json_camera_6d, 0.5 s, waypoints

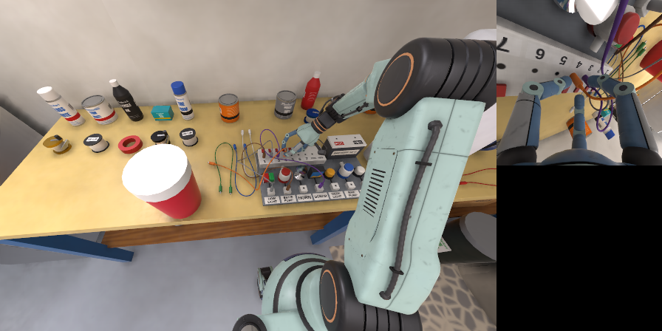R 174 -66 728, -57 51 65, -82 -27 -50, 30, tips 0 -22 146, 20 12 147, -20 12 147. Base. Head -5 55. Camera 639, 0 -57 -82
{"arm": {"position": [0.174, -0.066, 0.728], "rotation": [0.080, 0.814, -0.575, -0.820, -0.275, -0.503], "gripper": 0.030, "thumb": [0.000, -0.022, 0.146], "index": [0.020, 0.012, 0.147], "middle": [-0.020, 0.012, 0.147]}, "base": [0.000, 0.000, 0.000], "head": [-0.086, 0.958]}

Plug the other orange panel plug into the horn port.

{"arm": {"position": [0.191, -0.103, 0.678], "rotation": [0.196, 0.847, -0.494, -0.801, -0.152, -0.579], "gripper": 0.028, "thumb": [0.000, -0.022, 0.146], "index": [0.019, 0.011, 0.147], "middle": [-0.019, 0.011, 0.146]}, "base": [0.000, 0.000, 0.000], "head": [-0.086, 0.958]}
